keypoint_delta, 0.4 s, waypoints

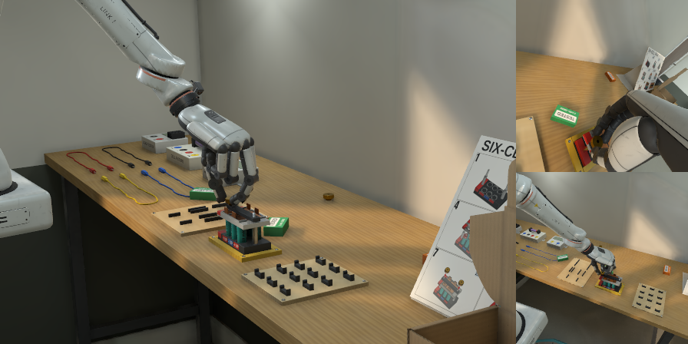R -74 465 1710, 1 100 1, 89 -1 -46, 17, tips 20 47 176, 33 87 178, 8 84 177, -14 57 87, -30 57 78. Camera 567, -1 24 97, 100 3 0

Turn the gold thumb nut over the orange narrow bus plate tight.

R500501503527500502472500495t503513496i499494498m500497498r500501495l500502495
